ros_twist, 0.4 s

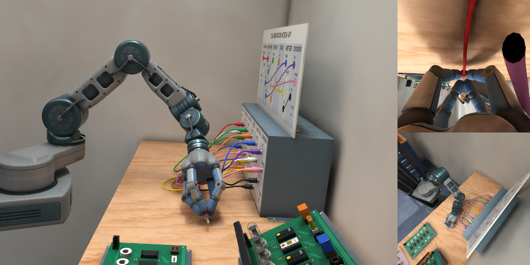R 475 -259 43, -15 -74 -66, 60 -59 53, 10, tips 0 -19 157, 19 0 157, 0 11 153, -11 0 153. Base. Camera 87 -1054 447, 40 89 -23, 92 -39 6

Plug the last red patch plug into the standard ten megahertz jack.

twist: {linear: {x: -0.160, y: 0.112, z: 0.041}, angular: {x: 0.00, y: 0.00, z: 0.00}}
gripper: {position: 0.000}
thumb: {thumb_x: 0.000, thumb_y: 0.000, thumb_z: 0.000}
index: {index_x: 0.000, index_y: 0.000, index_z: 0.000}
middle: {middle_x: 0.000, middle_y: 0.000, middle_z: 0.000}
ring: {ring_x: 0.000, ring_y: 0.000, ring_z: 0.000}
cmd_vel: {linear: {x: 0.000, y: 0.000}, angular: {z: 0.000}}
